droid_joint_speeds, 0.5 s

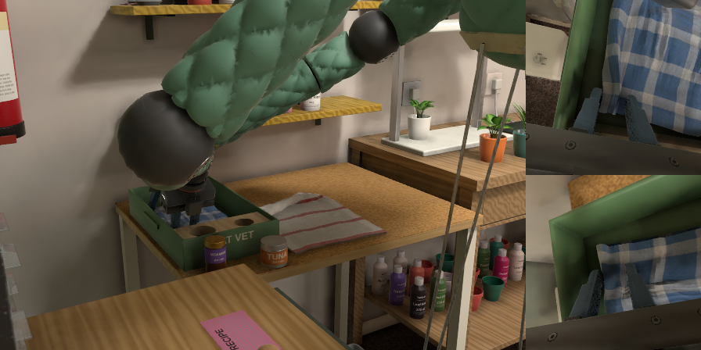R joints 56 -9 -99 40 -148 47 -84, 899 240 41, 55 5 -83, -22 -95 -20, 32. L joints 25 43 -56 93 33 -55 33, 728 281 43, 38 -9 -92, -23 -97 0, 32. Torso joints 931. Base. Camera -326 964 551, 72 -63 -30, -66 -75 -1

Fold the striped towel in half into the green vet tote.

[0.11, 0.22, -0.01, 0.51, -0.02, 0.23, 0.09, 0.68, -0.07, 0.13, 0.06, 0.30, -0.04, -0.17, 0.16, 0.68, 0.000, 0.000, 0.000, 0.000]
